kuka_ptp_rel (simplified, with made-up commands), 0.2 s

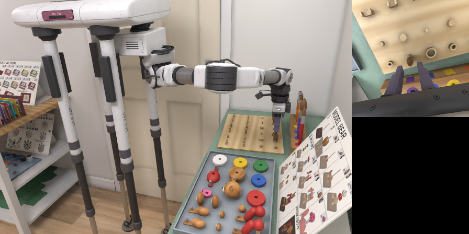R joints 40 100 -101 107 -83 77 -114, 714 104 78, 0 1 -100, 1 100 1, 30. Torso joints 643. Base. Camera 685 -1002 615, -33 85 -41, 94 33 -6

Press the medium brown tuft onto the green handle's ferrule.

PTP_REL {A1 -0.05, A2 -0.73, A3 -0.94, A4 -0.02, A5 -0.96, A6 -0.69, A7 0.10}
